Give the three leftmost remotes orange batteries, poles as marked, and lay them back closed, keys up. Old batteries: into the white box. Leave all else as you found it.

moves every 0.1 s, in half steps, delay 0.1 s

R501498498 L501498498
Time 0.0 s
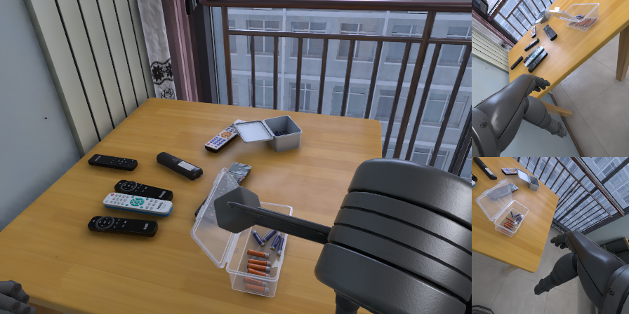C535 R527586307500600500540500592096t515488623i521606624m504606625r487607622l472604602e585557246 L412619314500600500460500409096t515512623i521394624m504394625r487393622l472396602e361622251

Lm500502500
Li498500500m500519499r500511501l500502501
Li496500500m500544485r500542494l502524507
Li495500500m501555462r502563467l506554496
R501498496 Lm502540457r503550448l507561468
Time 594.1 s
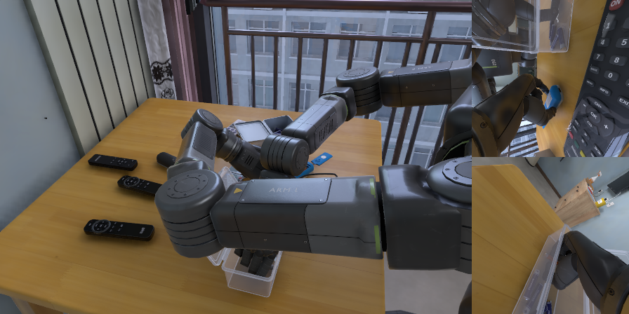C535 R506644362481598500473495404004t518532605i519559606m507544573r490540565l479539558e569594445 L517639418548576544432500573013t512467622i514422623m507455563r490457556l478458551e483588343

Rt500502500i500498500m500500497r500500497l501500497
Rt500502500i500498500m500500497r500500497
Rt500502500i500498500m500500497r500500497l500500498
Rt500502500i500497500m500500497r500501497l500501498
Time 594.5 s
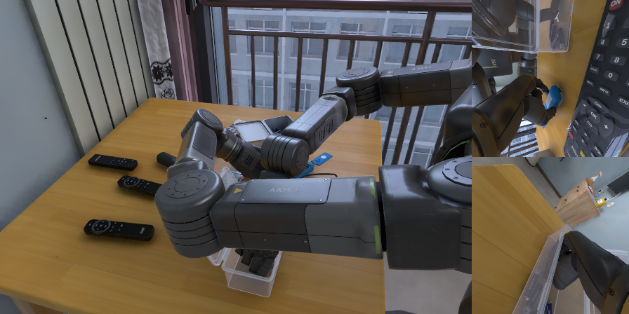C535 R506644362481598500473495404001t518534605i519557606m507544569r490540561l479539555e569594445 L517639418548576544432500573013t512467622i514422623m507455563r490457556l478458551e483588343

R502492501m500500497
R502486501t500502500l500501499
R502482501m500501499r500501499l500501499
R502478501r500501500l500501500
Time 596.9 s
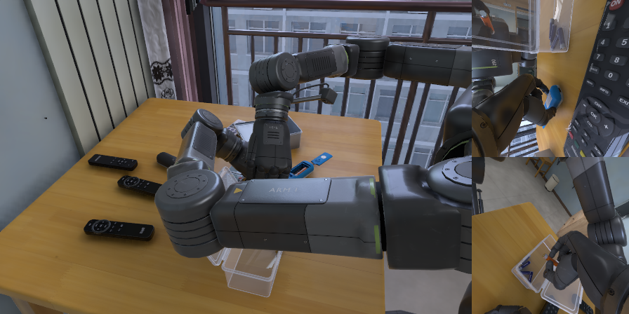C535 R513612381489599495501495400000t517535606i519556607m507544567r490542560l478541554e573577456 L517639418548576544432500573013t512467622i514422623m507455563r490457556l478458551e483588343

R536466589501462488500l500500499
R535480591504462486500t501504499i501496498m500500498r499501498
R535494591504462486500e508490508
R537512591506460487500t500504499e508492508
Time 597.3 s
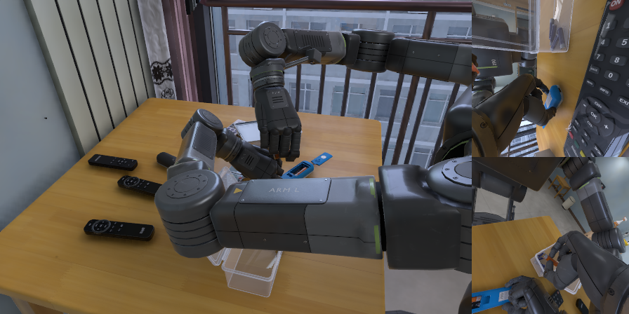C535 R520605399499600494527495404000t518535606i519556607m507544566r490542559l478541553e576575460 L517639418548576544432500573013t512467622i514422623m507455563r490457556l478458551e483588343

R539526594506460487500e511484511
R537538593508460488500e509478511
R535542591507460489500e511468511
R534548580507466491500e508476508
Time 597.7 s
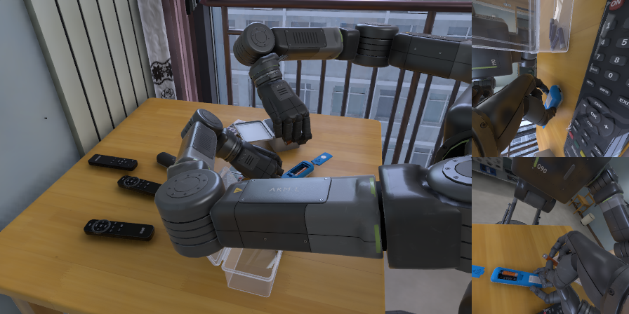C535 R527610418509600499552495415000t517535606i519556608m507544565r489542558l478541553e578572462 L517639418548576544432500573013t512467622i514422623m507455563r490457556l478458551e483588343

R530550566506472493500e505484505
R521556545505480495500e500496500
R512560524503488497500t500503499e495514496
R506562510t500502499i500497498m500500501e495528496
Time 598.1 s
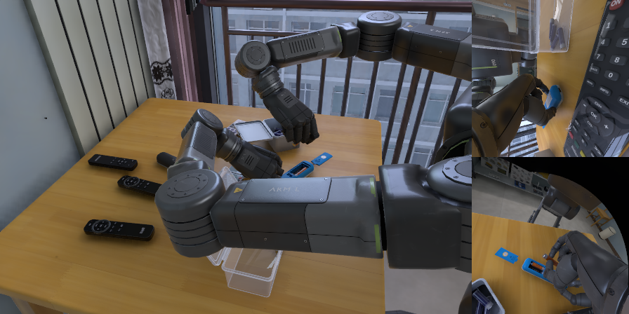C535 R533620432513599505568495427000t517535606i519556608m507544565r489542558l478541553e580569464 L517639418548576544432500573013t512467622i514422623m507455563r490457556l478458551e483588343

R503562503r500499501l501500501e495534495
R502540501m500500502r500499502
hold
hold
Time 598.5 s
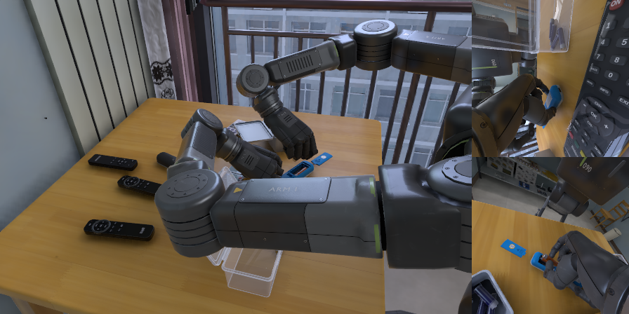C535 R534632433514599506569494428000t517535606i519556608m507544566r490542559l478541554e580574463 L517639418548576544432500573013t512466622i514422623m507455563r490457556l478458551e483588343

hold
hold
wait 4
R505514497500502500500
R507530496
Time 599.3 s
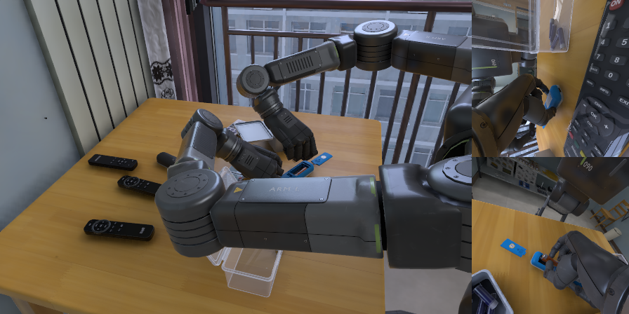C535 R534632433514599506569495428000t517535606i519556608m507544567r490541560l479541554e580574463 L517639418548576544432500573013t512467622i514422623m507455563r490457556l478458551e483588343

R507532496500502500500
R504520499
R502514499
R502514499
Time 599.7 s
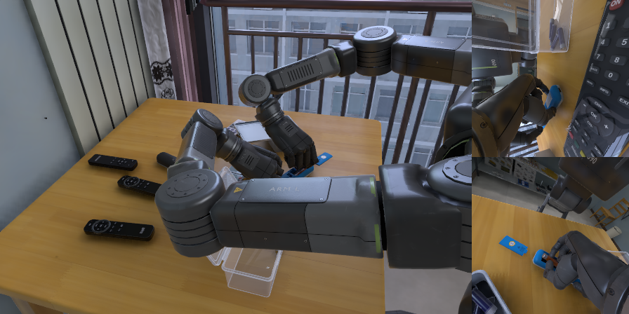C535 R534638433514599506568494427000t517535606i519556608m507544567r490541560l479541554e580577463 L517639418548576544432500573013t512467622i514422623m507455563r490457556l478458551e483588343

hold
R502502501
hold
hold
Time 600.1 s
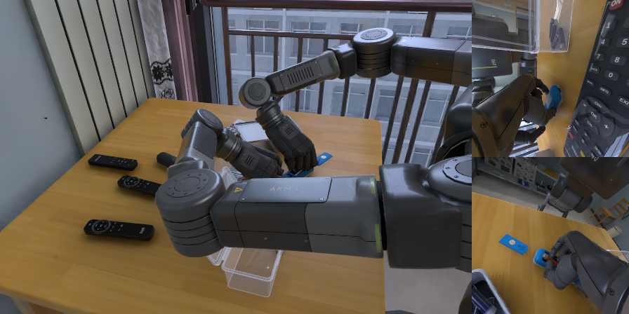C535 R534639433514599505568494427000t517535606i519556608m507544567r490541560l479541554e580578463 L517639418548576544432500573013t512467622i514422623m507455563r490457556l478458551e483588343

Rt500501500i500498499
Rt500500501i500499500
Rt500499500i500501500
Rt500498500i500502500
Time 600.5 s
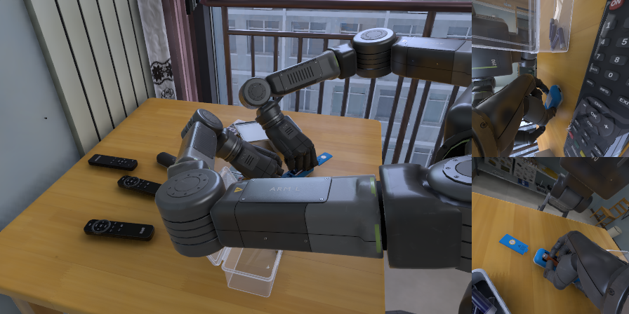C535 R534639433514599505568495427000t517535606i519556608m507544567r490541560l479541554e580578463 L517639418548576544432500573013t512467622i514422623m507455563r490457556l478458551e483588343

Rt500497501i500503500
Rt500496501i500503500
Rt500496501
Rt500496501
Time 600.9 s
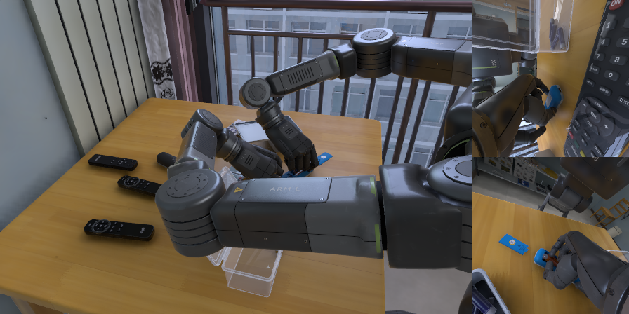C535 R534640433514599505568494427004t517533605i519559608m507544567r490541560l479541554e580578463 L517639418548576544432500573013t512467622i514422623m507455563r490457556l478458551e483588343

R502492501t500496501
R502480501
R500470500500504500500t500493501i499507500m500499503r500500502l500500502
R500468500498512499500t499490502i498513500m500499505r500499504e504482507
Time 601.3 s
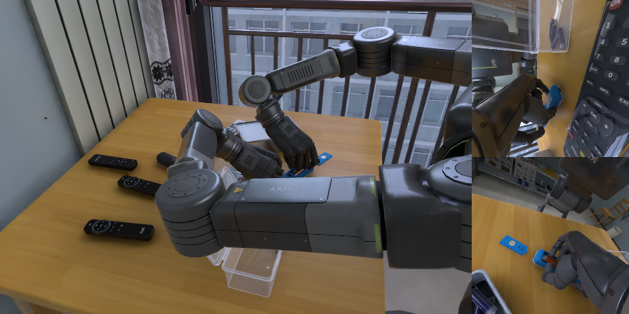C535 R534637433514599506568495427008t517529606i519560608m507544567r490541560l479541554e580578463 L517639418548576544432500573013t512467622i514422623m507455563r490457556l478458551e483588343

R500474500496522499500t498486503i497517500m500500505r500499505
R499482502494532498500t497485510i498517508m499500504r500499503l500500502
R498490499494536500500t498486514i498517516r500500502
R498494499494538500500t501484514i500516515l500500502
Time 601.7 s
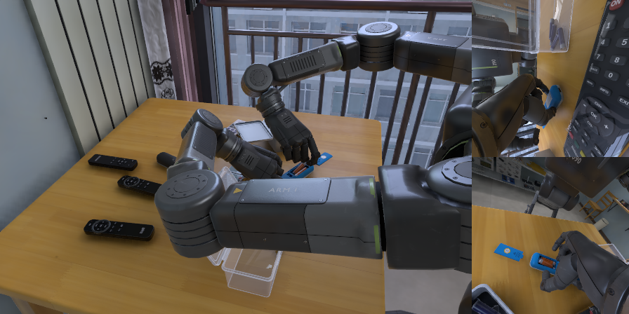C535 R534633433515599500554492417035t515512614i515581614m506543573r490540565l478540557e583575466 L517639418548576544432500573013t512466622i514422623m507455563r490457556l478458551e483588343

R498494499492538500500t503489508i500509508r500500501
R498494501492538500500t501494502i500505502e530504521
R499494502494536500500t499498500l501499501
R499492502493538502500
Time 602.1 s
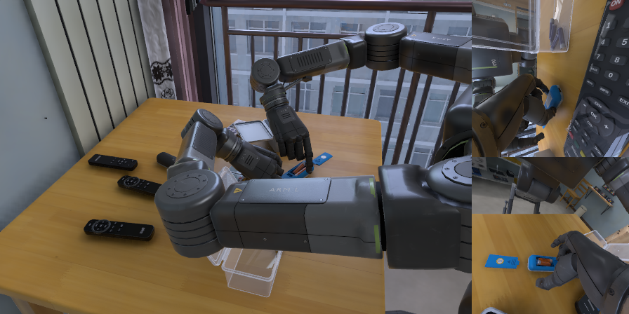C535 R533632433514599491527487405055t516499624i515595625m506543574r490540566l478540558e590577471 L517639418548576544432500573013t512466622i514422623m507455563r490457556l478458551e483588343

R500494500493538502500
R499494502493538502500l500499501
R498494499493536502500
R498494499493538502500e542500520
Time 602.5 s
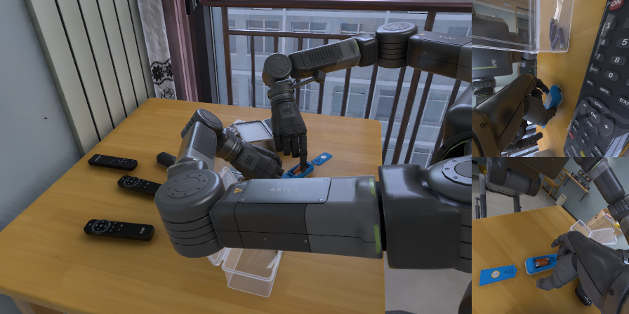C535 R532631433510598484505483402056t515498624i515596625m506543574r490540566l478539559e597578475 L517639418548576544432500573013t512466622i514422623m507455563r490457556l478458551e483588343

R500494500495538505500
R500492500495538505500
R500494500495538505500
R500494500495538505500
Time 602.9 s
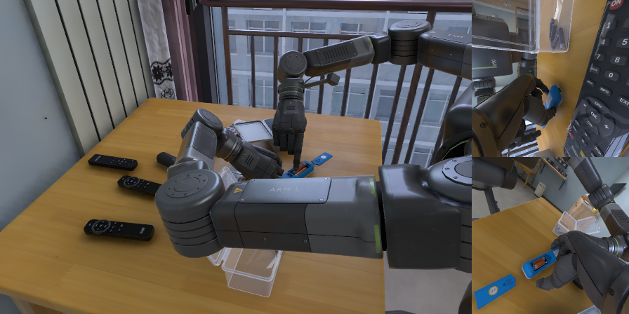C535 R532630432502598478479479405056t515498624i515596625m506543574r490540566l478539560e606578479 L517639418548576544432500573013t512467622i514422623m507455563r490457556l478458551e483588343

R500494500495538505500
R499492498495538505500e544494512
R499494498496536505500
R501494498498538508500
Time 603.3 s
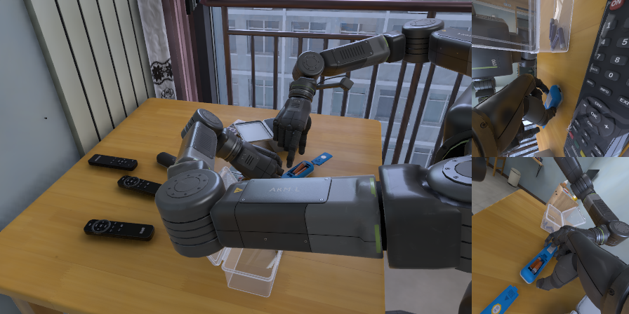C535 R531629432493597475455475415056t515498624i515596625m506543574r490540566l478539560e616579482 L517639418548576544432500573013t512466622i514422623m507455563r490457556l478458551e483588343

R501496498498538508500
R501494498496538507500
R499494498496538505500
R499494498498538506500e526464505
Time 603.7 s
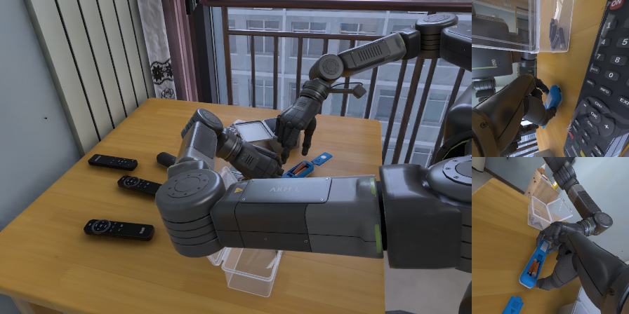C535 R530628432480595477433470433056t515498624i515596625m506543574r490540566l478539560e626576484 L517639418548576544432500573013t512467622i514422623m507455563r490457556l478458551e483588343

R499494498500538506500
R498494499500538506500
R501492496498530506500
hold
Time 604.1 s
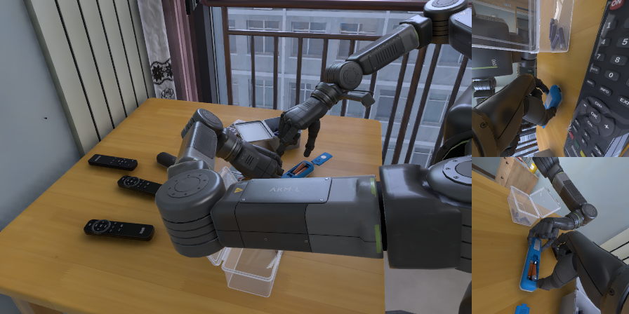C535 R529627432472594482420467450056t515498624i515596625m506543574r490540566l478539560e628567485 L517639418548576544432500573013t512467622i514422623m507455563r490457556l478458551e483588343

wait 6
R501498498
hold
hold
hold
hold
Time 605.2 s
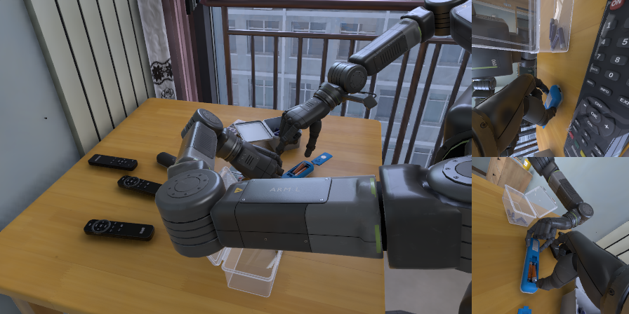C535 R529627432471594483419466453056t515498624i515596625m506543574r490540566l478539560e628561484 L517639418548576544432500573013t512466622i514422623m507455563r490457556l478458551e483588343

R499498496
hold
hold
hold
R501508498499502502500
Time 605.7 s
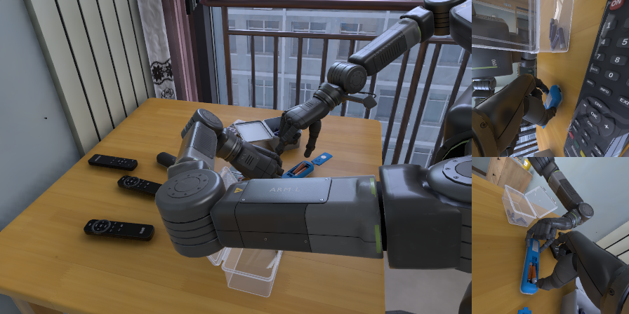C535 R529627432471594483419466453056t515498624i515596625m506543574r490540566l478539560e627561484 L517639418548576544432500573013t512466622i514422623m507455563r490457556l478458551e483588343

R499518498
R495514495500500500500e488514499
R492504492e488516499
R490498491e488512499
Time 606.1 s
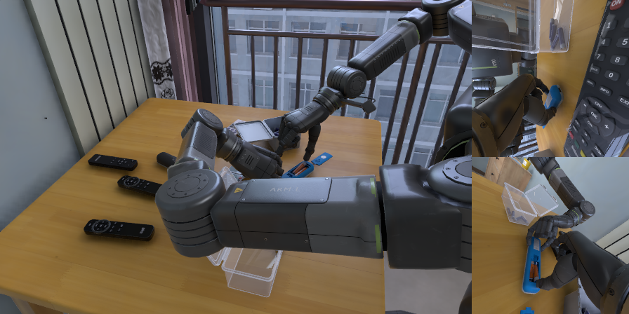C535 R529629432470594483419466453056t515498624i515596625m506543574r490540566l478539560e626562484 L517639418548576544432500573013t512466622i514422623m507455563r490457556l478458551e483588343

R492500490e491512502
R492500490e490516499
R492500490e494518500
R492500490
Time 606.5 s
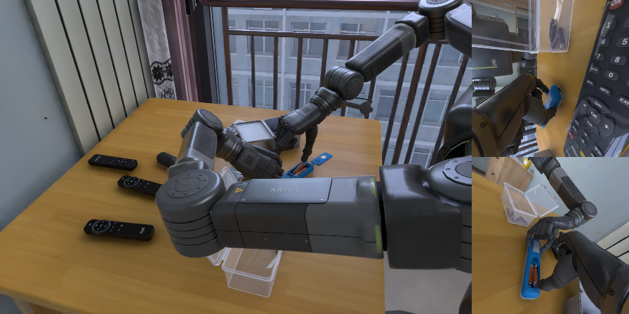C535 R527629430471594483419466453058t514497624i515596625m506543574r490540566l478539560e624564484 L517639418548576544432501573013t512466622i514422623m507455563r490457556l478458551e483588343

R494502490
R494502492t501504501
R495506495t502505502
R497508495t502507502
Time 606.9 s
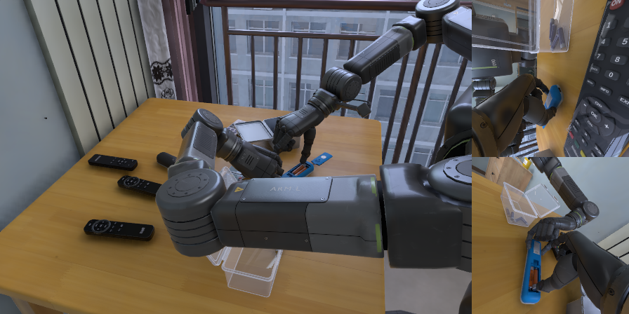C535 R525630429471594483419466453061t513493623i515596625m506543574r490540566l478539560e623566484 L517639418548576544432500573013t512466622i514422623m507455563r490457556l478458551e483588343

R497510495t503509502
R499512496t504510502
R499512496t505508502i500503500
R499512498498504499500t505509502
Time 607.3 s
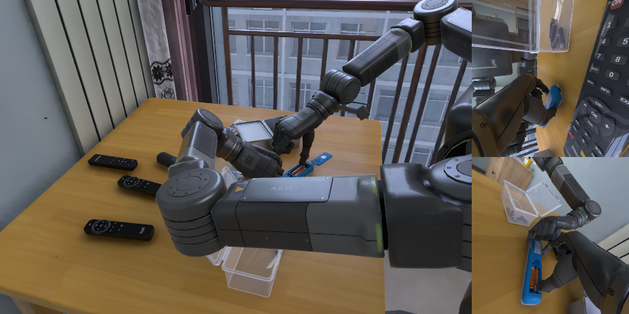C535 R525631429471594483419467453062t512492623i515596625m506543574r490540566l478539560e622567484 L517639418548576544432500573013t512467622i514422623m507455563r490457556l478458551e483588343

R497510497498506499500t506508503i500504500
R494510498501508498500t507507503
R494510498500508500500i501502500
R494508498498508499500t508505501i501503499
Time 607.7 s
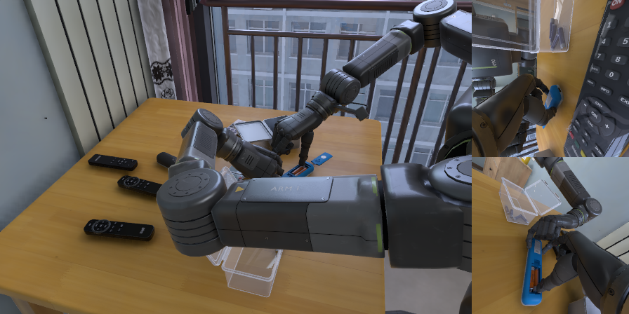C535 R524632429472595486416469455065t512492624i515601625m506543574r490540566l478539560e622569484 L517639418548576544432500573013t512467622i514422623m507455563r490457556l478458551e484588343

R496508499498508499500t508504502i500504499
R494508498498510499500t509503501
R495508496498508499500t509503502i500504499
R499502498498506499500
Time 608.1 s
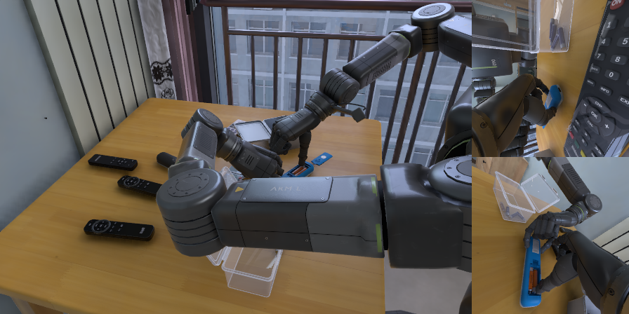C535 R523632429474596488414471459069t513489623i515604624m506543574r490540566l478539560e621572484 L517639418548576544432500573013t512467622i514422623m507455563r490457556l478458551e483588343

R502498499t509504502
R502492499t509504502 L505510497
R503486497
R501480496t507503501
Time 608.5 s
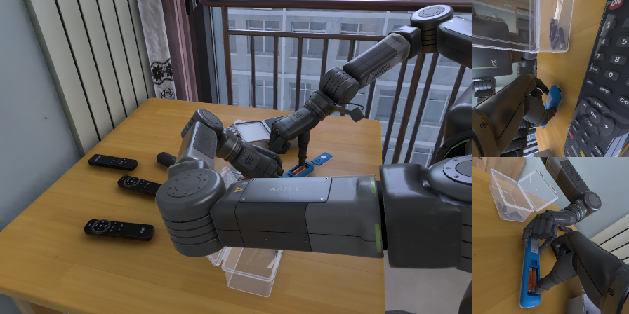C535 R523631429474596488412472461069t518489624i515604624m506543574r490540566l478539560e621572484 L517639418548576544432501573013t512466622i514422623m507455563r490457556l478458551e483588343

R501476498t498499500
R500476500t494496499
R502480501t494496499
Rt496498499
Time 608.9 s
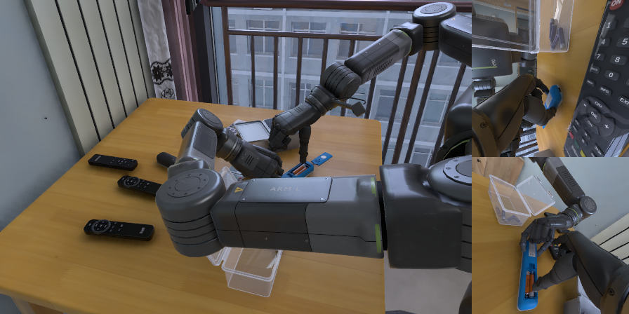C535 R523627429474596488413471461069t519490624i515604624m506543574r490540566l478539560e622570484 L517639418548576544432500573013t512466622i514422623m507455563r490457556l478458551e483588343

hold
Rt499500500
hold
hold
hold
